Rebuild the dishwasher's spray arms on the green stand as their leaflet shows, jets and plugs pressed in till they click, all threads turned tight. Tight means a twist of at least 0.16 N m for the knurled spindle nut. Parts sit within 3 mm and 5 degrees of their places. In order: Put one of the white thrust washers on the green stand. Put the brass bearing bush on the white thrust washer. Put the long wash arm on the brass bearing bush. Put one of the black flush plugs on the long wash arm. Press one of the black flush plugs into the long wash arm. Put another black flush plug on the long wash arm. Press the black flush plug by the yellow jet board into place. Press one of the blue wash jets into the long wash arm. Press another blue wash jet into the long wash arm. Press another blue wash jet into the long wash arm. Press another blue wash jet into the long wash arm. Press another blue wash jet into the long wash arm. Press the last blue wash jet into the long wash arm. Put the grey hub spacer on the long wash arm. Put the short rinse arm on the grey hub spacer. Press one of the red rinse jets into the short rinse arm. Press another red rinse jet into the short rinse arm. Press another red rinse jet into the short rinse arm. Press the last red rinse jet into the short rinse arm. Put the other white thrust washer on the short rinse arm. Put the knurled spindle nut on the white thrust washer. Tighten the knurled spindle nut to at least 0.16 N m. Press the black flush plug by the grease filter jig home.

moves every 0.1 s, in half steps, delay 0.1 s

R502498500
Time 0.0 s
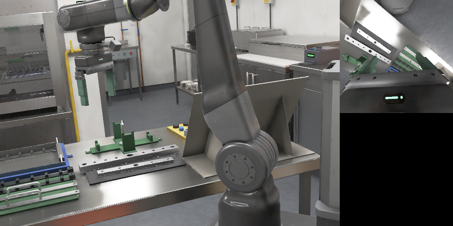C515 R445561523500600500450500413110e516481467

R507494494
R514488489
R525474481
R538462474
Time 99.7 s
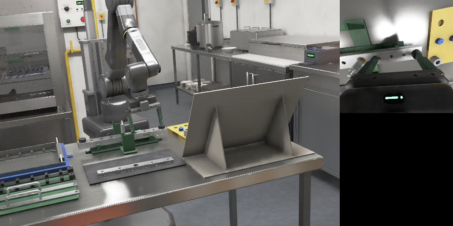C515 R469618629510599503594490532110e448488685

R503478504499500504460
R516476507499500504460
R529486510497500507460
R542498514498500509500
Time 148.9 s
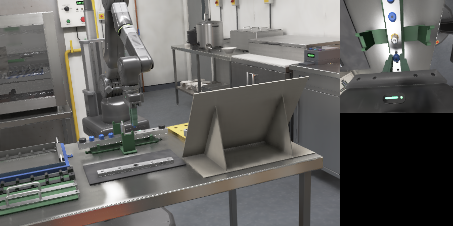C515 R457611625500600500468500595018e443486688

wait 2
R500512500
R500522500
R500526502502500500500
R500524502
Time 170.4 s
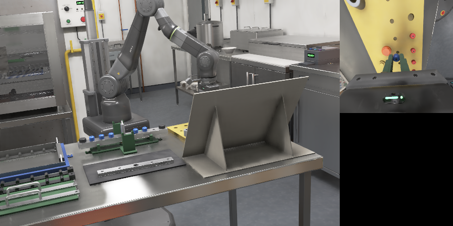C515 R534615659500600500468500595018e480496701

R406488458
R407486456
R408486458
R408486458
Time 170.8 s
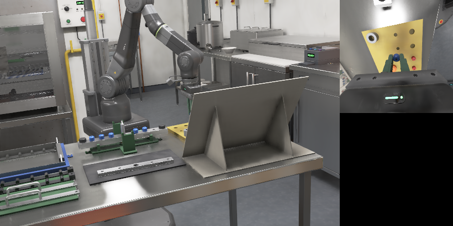C515 R514613649500600500468500595018e468491698

R408486458
R410488457
R412490459
R416490460
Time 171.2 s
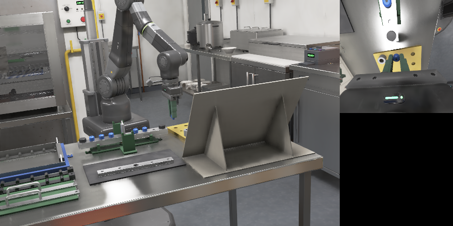C515 R494610640500600500468500595018e458488695

R421492463
R432498469
R446502476500500500500
R469508486
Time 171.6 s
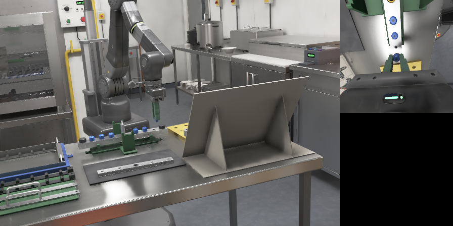C515 R478609632500600500468500595018e451486693

R489512496
R498508500
hold
hold
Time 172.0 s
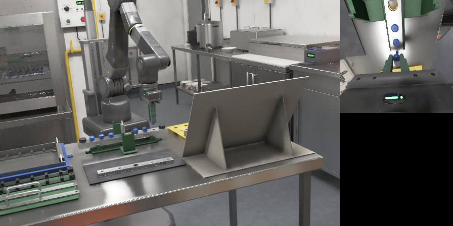C515 R475611630500600500468500595018e450487691

hold
hold
R500500502
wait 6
R499512504
R499522506
R501526504
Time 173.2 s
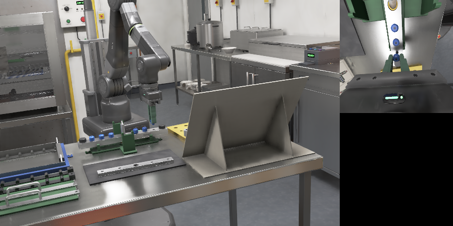C515 R475612631500600500468500595018e451487690

R500524502
R498520502
R498518502
R500522502
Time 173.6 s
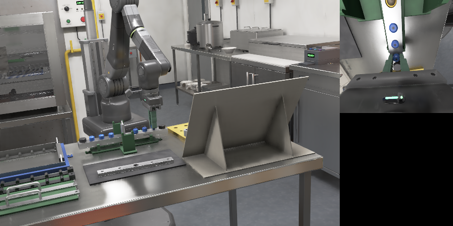C515 R475617631500600500468500595018e453489687

R500524502
R500518502
hold
R500510502
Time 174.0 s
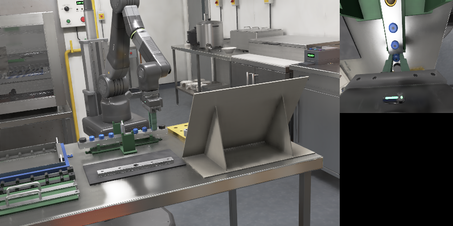C515 R475619631500600500468500595018e454489686

R500502502
R500494502
R500488502
hold
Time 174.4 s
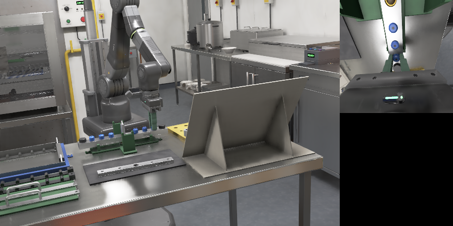C515 R475619631500600500468500595018e454489687

R500494502
R500496502500500500500
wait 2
R500502502
R500506502500500500510
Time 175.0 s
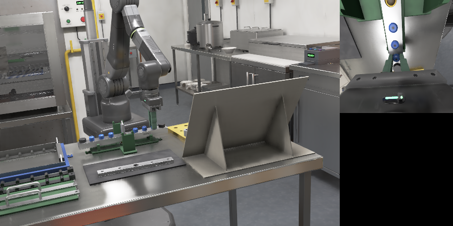C515 R475618631500600500468500595018e453489687

hold
hold
hold
hold
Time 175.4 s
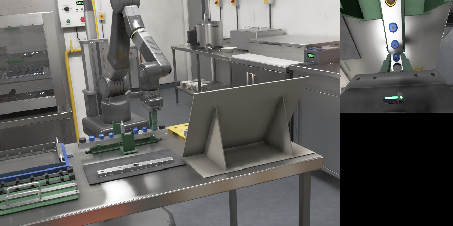C515 R476619631500600500468500595028e454489687

hold
R498486500
R502474502
R513472502
R529478500500500500519
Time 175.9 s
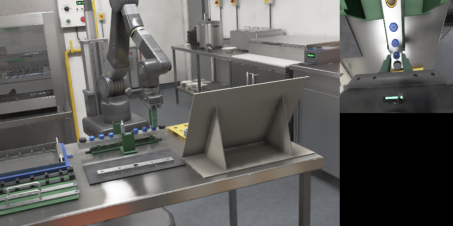C515 R476615631500600500468500595028e453488688

R556486497
R581496498
R593506497
R595510497
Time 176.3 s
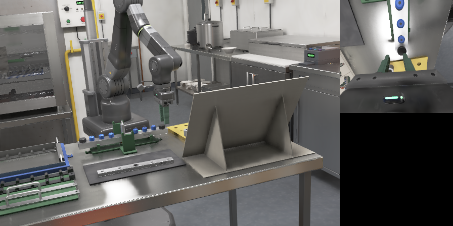C515 R490613631499600500468500595046e457489689

R585514497
R569516498
R545518499
R520516500
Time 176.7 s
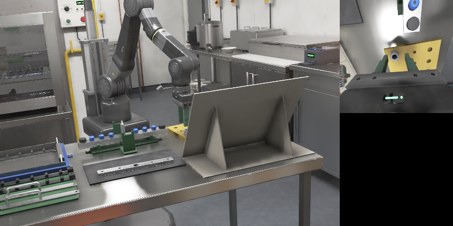C515 R508617630499600500468499595047e468495686

R504508501
R500502500
hold
hold
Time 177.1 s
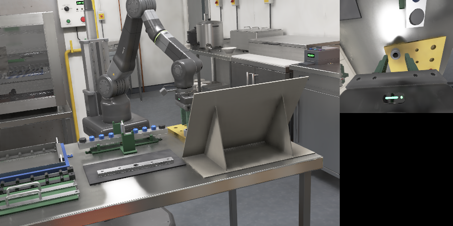C515 R509619630500600500468500595047e471496685

hold
hold
hold
R496498501
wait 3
R500512500
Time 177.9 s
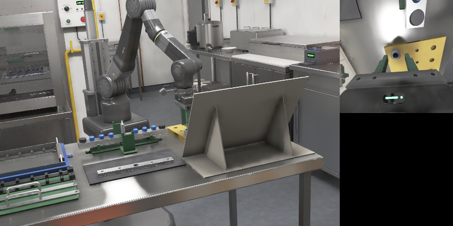C515 R509619629500600500468500595047e470496685

R500526500
R500532500
R500528498
R498516500
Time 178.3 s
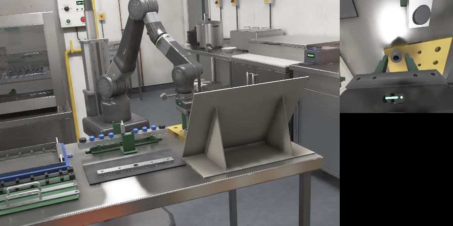C515 R510624629500600500468499595047e473499683

hold
hold
R498498500500500498460
R498498500500500498460
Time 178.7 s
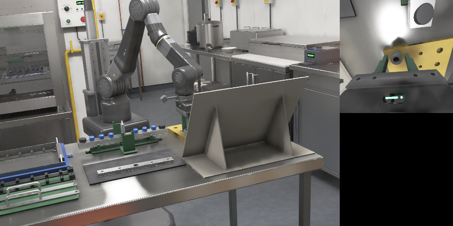C515 R510626629500600500468500595047e474500682

R498498500500500500460
hold
R498500502500500500460
R498498502500500500490
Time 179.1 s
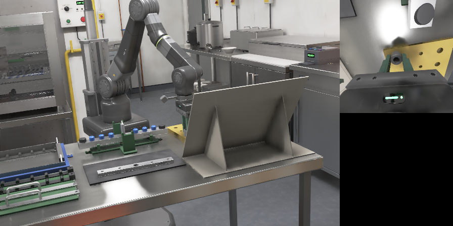C515 R510626629500600500468500595031e474500682

R498498502500500500490
R498500500500500500490
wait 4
R498484500
R494468501
R477456499
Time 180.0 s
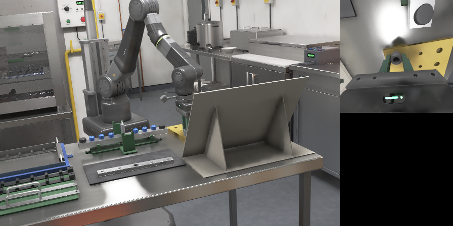C515 R510624629500600501468499595031e473499682

R456450497
R431450494
R414454491
R404460489
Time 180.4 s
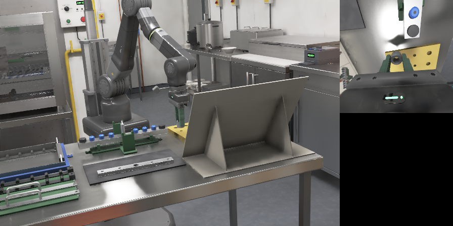C515 R501614628500600500468500595031e464493686

R401464488
R401466488
R402470489
R402472489498500500500
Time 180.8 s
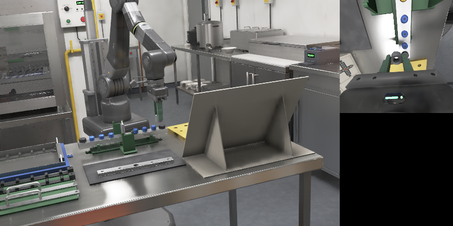C515 R479606625501600501468500595031e451487689

R404472489
R406474491
R412480491
R427486491
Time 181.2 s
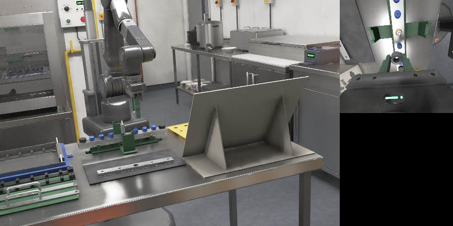C515 R458600623501600500468500595031e441484693

R443492493
R467502497
R485510499
hold
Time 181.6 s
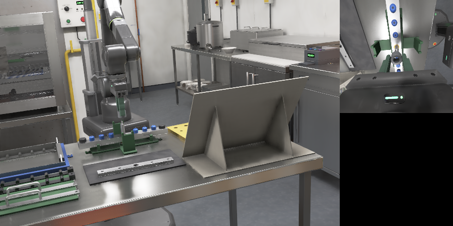C515 R445599621501600500468500595031e436483693

hold
R500500502
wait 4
R502500502
hold
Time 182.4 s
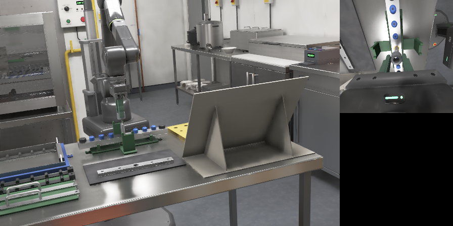C515 R445600621500600500468500595031e436484693

hold
hold
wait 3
R498508502
R497516505500500502500
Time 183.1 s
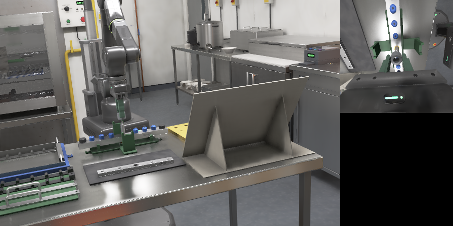C515 R445600621500600500468500595031e437484693

R499520504
R500522502
R500522500
R498526502
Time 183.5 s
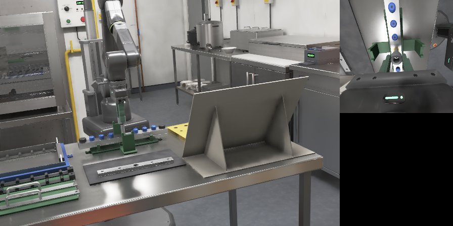C515 R445605621499600500468500595031e438485690

R498536502
R500544502
R500540502
R500530500
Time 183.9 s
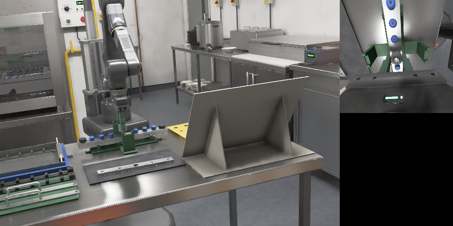C515 R445614621499600500468500595031e440487684

R498518502
hold
hold
hold
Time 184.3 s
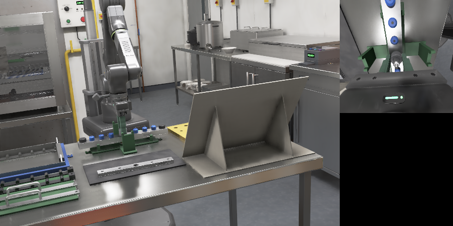C515 R445617621500600500468500595031e441488681

R500500502500500500510
hold
hold
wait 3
R500482500
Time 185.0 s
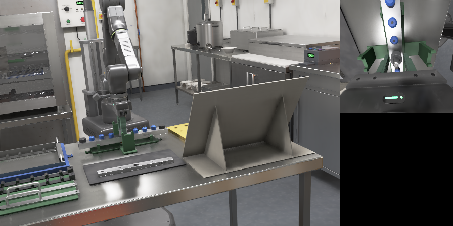C515 R445617621500600500468500595041e441488681

R500462500
R502438498
R502424491
R506432478
